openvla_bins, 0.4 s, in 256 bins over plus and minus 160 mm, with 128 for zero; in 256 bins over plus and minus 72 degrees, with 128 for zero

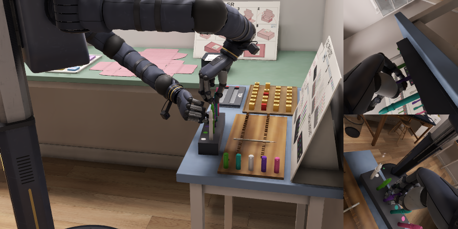R 129 -46 1317, 5 92 39, -95 16 -26, 1, tips 16 38 124, 23 54 125, 6 55 126, -10 40 60, -21 40 55. L 128 14 1343, 94 31 -17, 28 -40 87, 0, tips 15 -37 123, 16 -56 125, 7 -45 63, -10 -43 56, -22 -42 51. Base. Camera 615, -5 -92 -39

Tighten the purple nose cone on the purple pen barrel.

128 128 128 132 203 160 0 128 129 128 128 128 128 128 127 128 128 129 126 127 129 126 128 128 128 128 128 128 1 128 128 128 128 128 128 128 128 128 128 128 128 128 128 128 128 128 128
